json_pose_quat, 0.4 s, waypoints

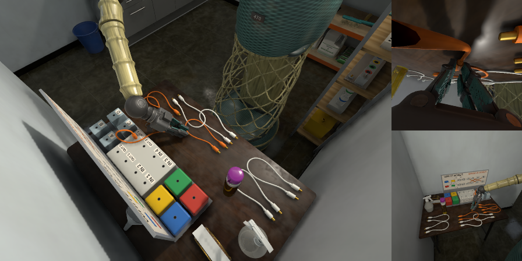R 670 -23 37, -40 58 -71, -83 -56 0, 15. Base. Camera 951 336 801, -36 -35 -86, -65 76 -4
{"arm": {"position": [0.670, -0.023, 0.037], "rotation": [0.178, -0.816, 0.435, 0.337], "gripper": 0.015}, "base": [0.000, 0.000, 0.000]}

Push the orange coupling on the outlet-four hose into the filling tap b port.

{"arm": {"position": [0.706, -0.068, 0.107], "rotation": [0.112, -0.870, 0.424, 0.226], "gripper": 0.000}}
